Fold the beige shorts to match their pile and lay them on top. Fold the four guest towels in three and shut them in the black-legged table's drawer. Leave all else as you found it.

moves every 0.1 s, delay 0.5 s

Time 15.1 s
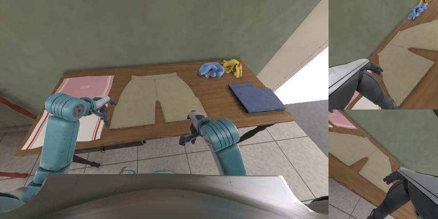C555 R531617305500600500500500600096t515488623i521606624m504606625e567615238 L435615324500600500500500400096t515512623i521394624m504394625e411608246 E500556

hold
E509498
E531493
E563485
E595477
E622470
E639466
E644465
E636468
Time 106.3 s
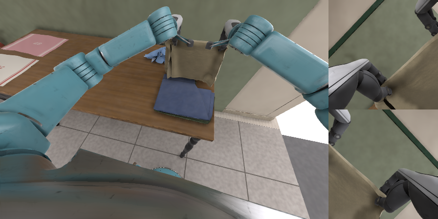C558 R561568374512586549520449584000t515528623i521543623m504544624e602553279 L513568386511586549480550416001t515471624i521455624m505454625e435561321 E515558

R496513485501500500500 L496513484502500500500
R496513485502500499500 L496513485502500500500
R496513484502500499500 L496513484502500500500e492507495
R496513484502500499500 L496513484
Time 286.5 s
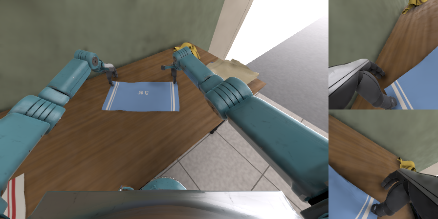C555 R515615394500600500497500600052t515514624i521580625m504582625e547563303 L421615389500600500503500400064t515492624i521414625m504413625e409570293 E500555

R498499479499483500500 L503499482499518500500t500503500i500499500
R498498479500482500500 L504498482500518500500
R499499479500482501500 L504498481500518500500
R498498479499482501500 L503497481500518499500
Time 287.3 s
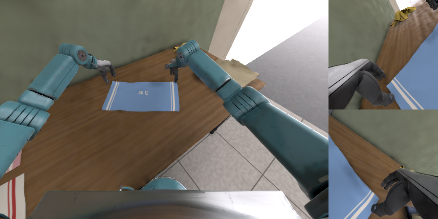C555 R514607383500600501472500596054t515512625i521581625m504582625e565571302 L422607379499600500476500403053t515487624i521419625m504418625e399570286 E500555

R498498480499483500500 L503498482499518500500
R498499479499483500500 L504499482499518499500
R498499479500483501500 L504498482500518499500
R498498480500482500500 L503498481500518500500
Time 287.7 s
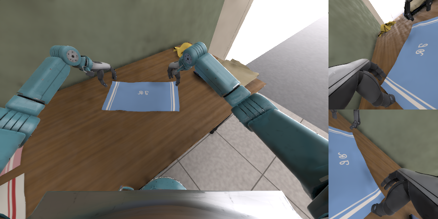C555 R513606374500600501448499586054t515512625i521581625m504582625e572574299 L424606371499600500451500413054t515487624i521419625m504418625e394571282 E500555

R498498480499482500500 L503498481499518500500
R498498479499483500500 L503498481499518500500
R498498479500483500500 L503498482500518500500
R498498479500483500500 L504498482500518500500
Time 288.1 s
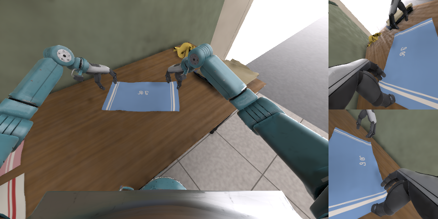C555 R512605366500600500428500570054t515512625i521581625m504582625e576576297 L425605364500600500430500429054t515487624i521419625m504418625e392571280 E500555

R498498480499482500500 L504498482499518500500
R498498480499482500500 L503498481499519500500
R498498480500483500500 L503497481500519500500
R498498479500483500500 L503497481500518500500
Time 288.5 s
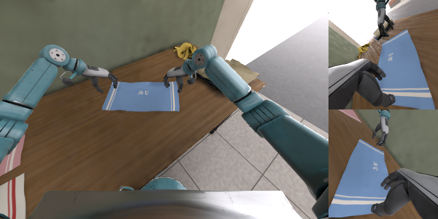C555 R511604357500600501413500549054t515512625i521581625m504582625e580577296 L427604356500600500414500450054t515487624i521419625m504418625e390570278 E500555

R498498479499483500500 L503498482499518500500
R498500481499484500500 L503500483499517500500
R499506488500489500500 L503506489500511500500
R500513496 L501514496
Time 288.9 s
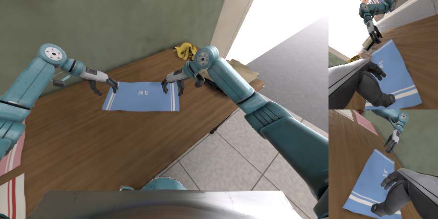C555 R511603348500600501403500525054t515512625i521581625m504582625e581577295 L428603348500600500403500475054t515487624i521419625m504418625e389570277 E500555

R500518500 L500518500
R499518500 L500518500
R500518500 L500518500e500503498
R500518500 L500518500
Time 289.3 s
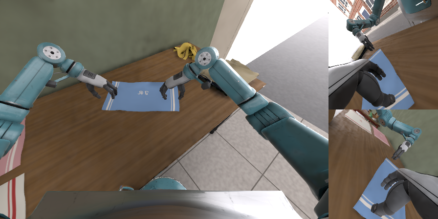C555 R510603340500600501400500502054t515512625i521581625m504582625e582578295 L429603340500600501400500500054t515487624i521419625m504418625e389570277 E500555

R500518500 L500518500
R500517500 L500517500
R500511500 L500510500
L500503500
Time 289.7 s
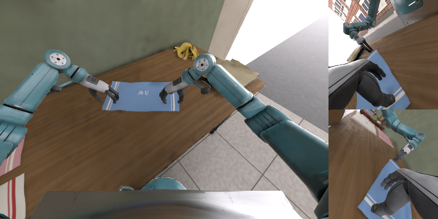C555 R510610339500600501400500500054t515512625i521581625m504582625e582581293 L430610340500600500400500501054t515487624i521419625m504418625e390573276 E500555

L500500500
hold
hold
L500501500
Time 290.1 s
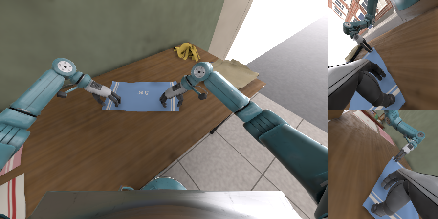C555 R510617340500600501400500500054t515512625i521581625m504582625e581583291 L430617340500600500400500501054t515487624i521419625m504418625e390575275 E500555

R500502500 L500502500
R500504500 L500504500
R500504500 L500504500
R500504500 L500504500
R500505500 L500504500
L500505500
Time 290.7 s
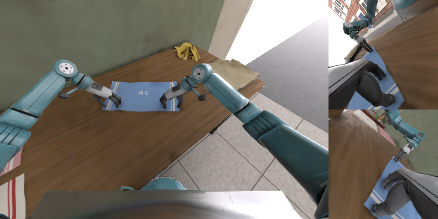C555 R510618340500600501400500500054t515512625i521581625m504582625e581583291 L429617340500600501400500501054t515487624i521419625m504418625e390575275 E500555

Li500499500
L500504500
Lm500501500
hold
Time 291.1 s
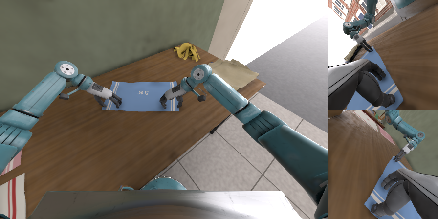C555 R510619340500600501400500500054t515512625i521581625m504581625e581584291 L430618340500600501400500501054t515487624i521419625m504418625e391575276 E500555

R501504500 Li500498501m500500501
Rm500500501
Ri500500501
Rt500501499 Li500497500
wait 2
L500504500499500500500
R500504500499500500500 Li500498500
Ri501501500m500500499 L499504500
R500505500t500500501 L499504500500500500500
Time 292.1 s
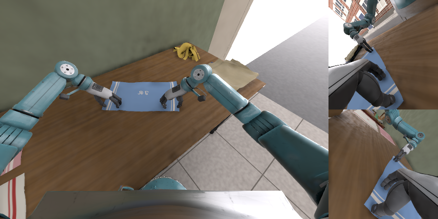C555 R510618340499600501400499500054t515513624i521581626m504581626e581584291 L430618340501600501400501501054t515488624i521419626m504419626e391575276 E500555

Ri500501499 Lm500499500
Ri500501499 Lt500499501
L500505500
hold
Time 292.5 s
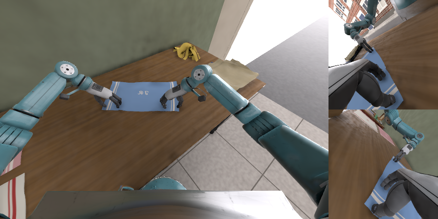C555 R510618340498600501400498500053t515513624i521581626m504581625e581584291 L430618340501600500400501501055t515488624i521418626m504419626e391575276 E500555

hold
Li500500499
R501504501500500499500 L500504500499500500500
L500504500499500501500
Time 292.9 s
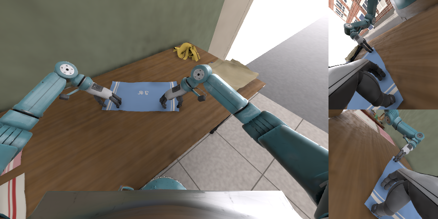C555 R510619340499600501400499500054t515513624i521582625m504581625e581584291 L430618340501600501400501501055t515488625i521418626m504418625e391575276 E500555

R500504500i500499501m500500501 Li500501501
Rt500499500 Lt500500499i500501501
hold
R501505501 Lt500495499i500504500m500502500
Rt500499500m500501500 Lt500491499i500507499m500504499
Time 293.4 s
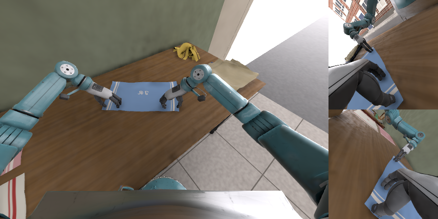C555 R510618340501600501400501500054t515513624i521582625m504581625e581583292 L430618340500600501400500501054t515488625i521418625m504418625e391575276 E500555

R501505500 L499504500t500493500i500505500m500503500
Lt500497500i500504500m500503500
Rm500501500 Lm500502500
Lm500502500
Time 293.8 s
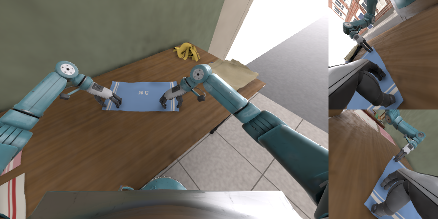C555 R510618340500600501400500500053t515512624i521581626m504580625e581583292 L430618340500600501400500501054t515488624i521418625m504419625e391575276 E500555

Lt500501500
Ri499500499 L499504500500500500500
hold
L498505500
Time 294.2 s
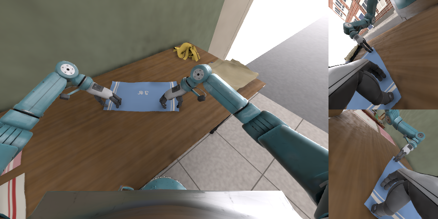C555 R510618340500600501400500500054t515512624i521581626m504581625e581584291 L430618340500600500400500501044t515481624i521422625m504422625e391575276 E500555

Ri500501500
hold
hold
Rt500504500i501496500m500496500 L499504501t500495500i500505500m500503500
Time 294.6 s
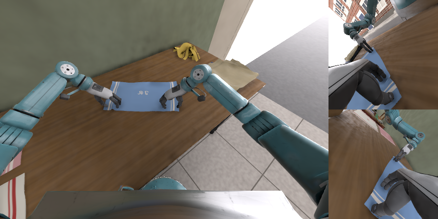C555 R510618340500600501400500500054t515512624i521581625m504581625e581584292 L430618340501600501400501501043t515482624i521423625m504424625e391575276 E500555

R499505501t500505500i501495500 L500505501t501482497i500513498m500507499
R498505501m500495500 L501505500t503469491i499522495m500511497
R497505500i500495500m500495500 L501504500t504466487i499526492m500513496
R497505500t500505500m500495500 L501504500t503475490i499523493m500512497
R497504500i500495500m500496500 L502503500i500516495m500510498
R498504500m500495500 L501503500t502485494i500517495m500508499
R498505501t500505500i500496500m500495500 L502504501t502483492i500519493m501509498
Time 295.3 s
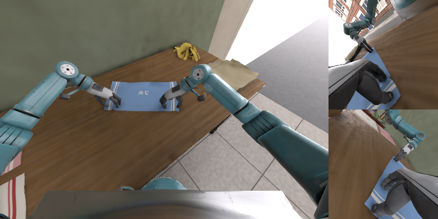C555 R509619340500600501400500500050t515514624i521579625m504579625e580583292 L430619340501600501400501501029t515472623i521428625m504428624e391576276 E500555

R497505501i500496500m500495500 L502505500t502482491i499520492m501509497
R497505500t500505500i500496500m500495500 L502505500t502481491i499521492m500510497
R497505500t501505500i500496500m500495500 L502505500t502480491m500509497
R497505501t501506500i500496500m500495500 L503505501t503479490i502522492m500509497
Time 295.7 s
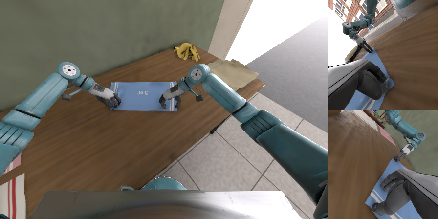C555 R508618340500600501400500500044t515516624i521576625m504574625e579583292 L431619340501600501400501501001t517455618i520439623m504439622e391576276 E500555

R497505501t501506500i500496501m500495500 L503505501t503478489i502523491m501510496
R497505500t501506500i500496501m500495500 L503505500t503477488i501523490
R497505500t500507500i500496500m500495500 L503505499i498523490
R497505500t500507500i500494500m500495500 L503504499t501476487m500510495
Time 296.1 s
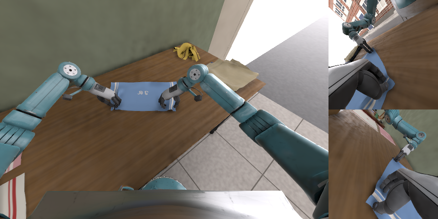C555 R506618340500600501400500500037t514518625i521571625m504569625e578583293 L432619340501600501400501501000t516455619i518440624m504442623e391576276 E500555

R497505500t500507500i500494500m500495500 L503504499t501475487
R497504500t500507500m500494500 L503505500i495523489
R498504500t500507500i500494500m500494500 L503505500
Rt501508500i500494500m500494500 Lm500510495
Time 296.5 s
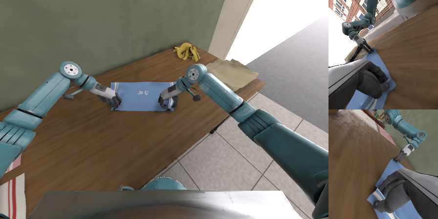C555 R505618340500600501400500500027t515523625i521565626m504563625e577583293 L433619341501600501400501501000t519456620i523441625m505443624e392576276 E500555

R499505501t501508499i500494499m500494499 Li496524489
Rt501509499i500494499m500494499
Rt500508499i500495500m500494500 Lt502474487
Rt500502500
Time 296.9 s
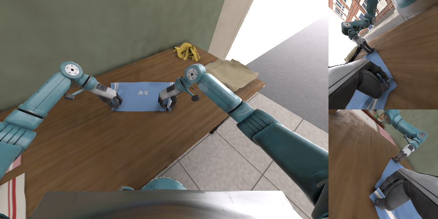C555 R504618340500600501400500500015t514528625i521559626m504557626e576583293 L435618340501600501400501501000t519456620i524441625m504444624e392576277 E500555

Rt500502499i500494499m500498499 Li497525488
R501505500t501514496i499493497m500495497 L500505500t502474486m502510495
R502505500499500500500t503529489i498485493m501491494 L500504500i497526488
Rt505541481i497477488m501486492
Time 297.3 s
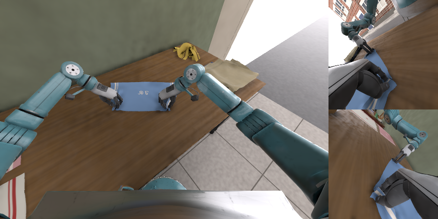C555 R503618340500600501400500500003t515534625i521553625m504552626e576583293 L435618340501600501400501501000t518456620i522441625m503445624e392576277 E500555

Rt506543478i497475486m501484491 Lm500511495
hold
hold
R501500501 L500499502
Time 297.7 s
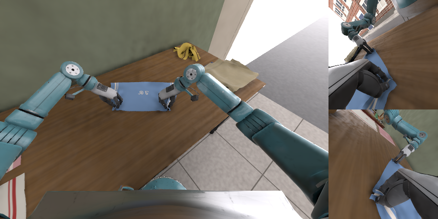C555 R503618340500600501400500500001t514534625i521550625m504550626e576583293 L435618340501600501400501501000t518455621i523440625m504444624e392576276 E500555

R501495502 L500495503t502473486
R501492503 L500491503
R501489503 L500488503t502473485i497527487m500511494
R500488503 L499487503t502473485i497528487m500512494
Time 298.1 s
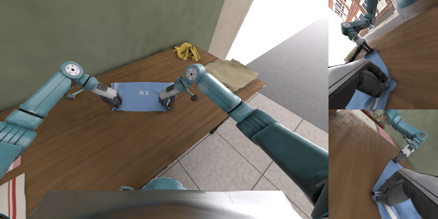C555 R503618340499600501400499500000t514536625i521549625m504551626e576583293 L435618340501600501400501501000t518456621i522440626m505445624e392576276 E500555

R500488504 L500488503
R501488504 L500489503
R501489503 L500489503t502472485
R500493502 L500493502t502472484
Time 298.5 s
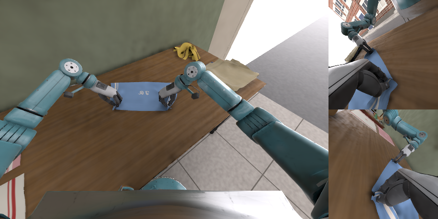C555 R503615341500600500400500500000t514536625i521549625m504551627e576582294 L435615341501600500400501501000t518455621i522440626m504445625e392575277 E500555

R500498500
Lm502512494
hold
hold
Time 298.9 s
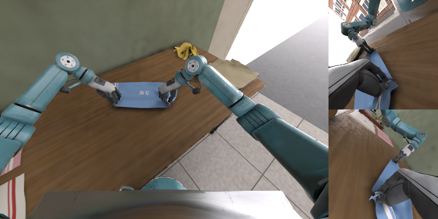C555 R503610342500600500400500500000t514536625i521549625m504551627e575579296 L435610342501600501400501501000t518455621i522440626m503445625e393573279 E500555

L499500500
R500497502501500500500 L499496502501500499500
R501488508503500502500 L499487507503500498500
R501479512505500503500 L500480512505500498500
R501476514506499503500 L500476514506501497500
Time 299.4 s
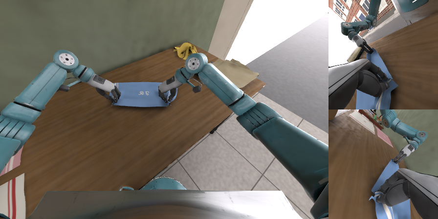C555 R503609342500600500400500500000t514536625i521549625m504551627e575579296 L435609343501600500400501501000t518455622i522440626m504445625e393573279 E500555

R501475514506499502500 L500476514506501497500
R501476514506499502500 L499476514506501497500
R501476514506499503500 L500476514505500497500
R501476514506500503500 L500476514505500497500
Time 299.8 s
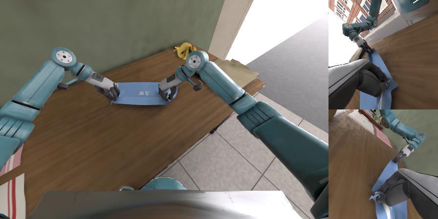C555 R503605345498600504400498500000t514536625i521549625m504552627e576577297 L435605345503600504400503501000t518455622i522440626m504445625e393571281 E500555

R501476514506500503500 L500476514506501497500
R500476513506499503500 L499476513506501497500
R500476513506499503500 L499476513506501497500
R501476514506499503500 L500476514506500497500
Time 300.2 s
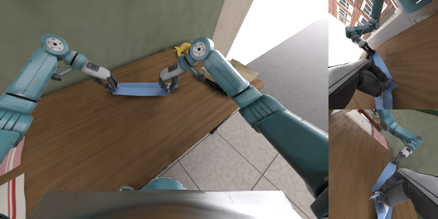C555 R504594351494599513400494498000t514536625i521549625m504552627e575573300 L435594352507599512400507503000t518455622i522440626m504445625e394568284 E500555

R501476514506500503500 L500476514506500497500
R501476514506500503500 L500477514506501498500
R501476514506499502500 L500476514506501498500
R501476514507499502500 L500476514507500497500
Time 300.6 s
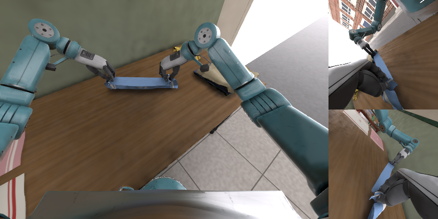C555 R504584357489597521401490497000t514536625i521549625m504552627e575568302 L435584358512597521401511505000t518455621i522440626m504445625e396563287 E500555

R500476514507499503500 L499476514507500497500i497528486
R500476513506500503500 L499476513506501497500
R501476513506500503500 L500476514506501497500
R501477514506499503500 L500477514506500497500
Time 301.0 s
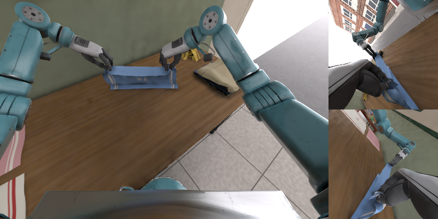C555 R504574363485595529401486495000t514536625i521549625m504552627e573563304 L435574364516595529401514507000t518455621i522440626m504445625e398558291 E500555

R501476514506499503500 L500477514506500497500
R501476514506499503500 L500476514506501497500
R500476514506500503500 L500476514506501497500
R501476514507500503500 L500476514506500497500
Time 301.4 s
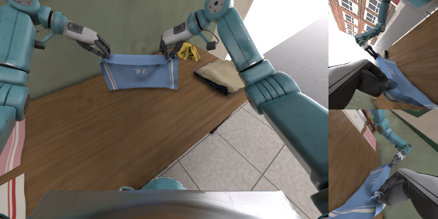C555 R504564369481591537402482492000t514536625i521549625m504552627e572557306 L435564370520591537402518509000t517455621i521440626m504445625e401553295 E500555

R501480511506500502500 L500480511505500498500
R501489506 L500489506503500499500
L500497502
hold
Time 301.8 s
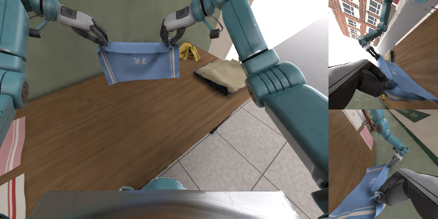C555 R504553376476586544403479489000t514536625i521549625m504552627e569551307 L435553376525586544403521512000t517455621i521440626m504446625e405545298 E500555

hold
hold
hold
hold
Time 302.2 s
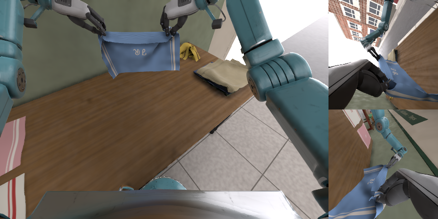C555 R504548379475584549403477488000t514536625i521549625m504552627e568548308 L435548379526584548404523513000t517455621i521440626m504446625e408540300 E500555

hold
hold
hold
hold
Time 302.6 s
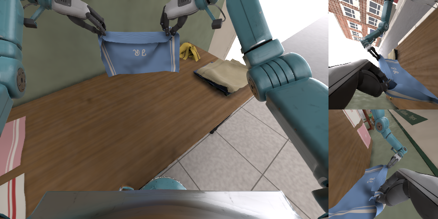C555 R504548379475584549403477488000t514536625i521549625m504552627e568548308 L435548379526584548404523513000t517455621i521440626m504446625e407540300 E500555

hold
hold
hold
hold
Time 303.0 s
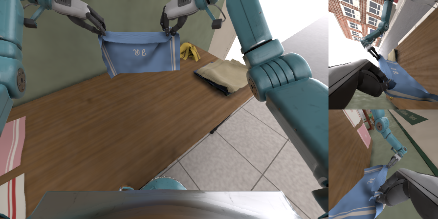C555 R504548379475584549403477488000t514536625i521549625m504552627e568548308 L435548379526584548404523513000t517455621i521440626m504446625e407540300 E500555

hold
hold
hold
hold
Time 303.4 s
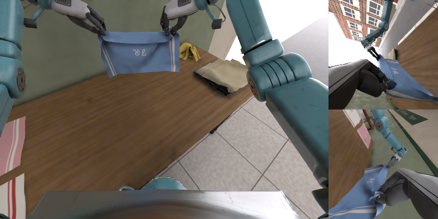C555 R504548379475584549403477488000t514536625i521549625m504552627e568548308 L435548379526584548404523513000t517455621i521440626m504446625e407540300 E500555

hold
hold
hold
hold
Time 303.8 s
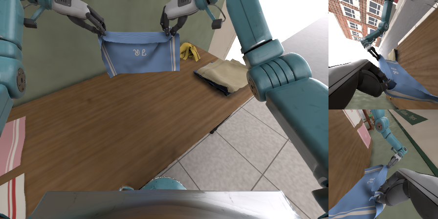C555 R504548379475584549403477488000t514536625i521549625m504552627e568548308 L435548379526584548404523513000t517455621i521440626m504446625e407540300 E500555

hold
R499505500499499500500 L500505500
R499511499 L500510499499500500500
R500514498498500500500 L499513499
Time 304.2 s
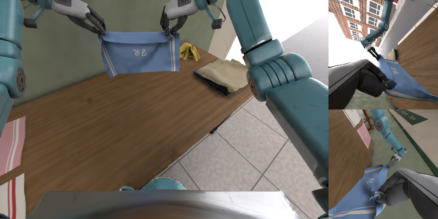C555 R504548379475584549403477488000t514536625i521549625m504552627e568548308 L435548379526584548404523513000t517455621i521440626m504446625e407540300 E500555

R500513498498500500500 L500513498498501500500
R500512498 L500512498
R500512497498499500500 L500513497498500500500
R500512492497500499500 L500512492498500501500
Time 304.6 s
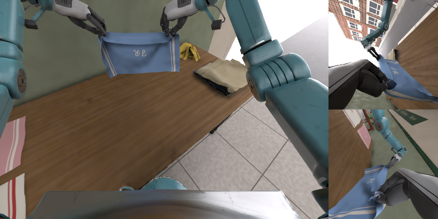C555 R504550379474584548403477488000t514536625i521549625m504552627e568549308 L435550379526584548404523513000t517455621i521440626m504446625e407542299 E500555

R500512487496500499500 L500511487497500501500e487514491
R500511484496501499500 L500511484496499501500
R499511484496501499500 L500511484496499501500
R499511484496500498500 L500511484496500501500
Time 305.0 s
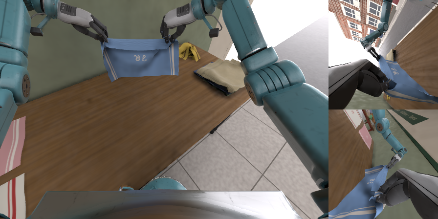C555 R504555378474585545403477488000t514536625i521549625m504552627e569552307 L435555378527585545404523513000t517455621i521440626m504446625e406545299 E500555

R500511484496500498500 L500511484496500501500
R500510484496500499500e509508496 L500511484496500501500
R499511484496500499500 L500510484496499501500
R499511484496501499500 L500510484496499501500
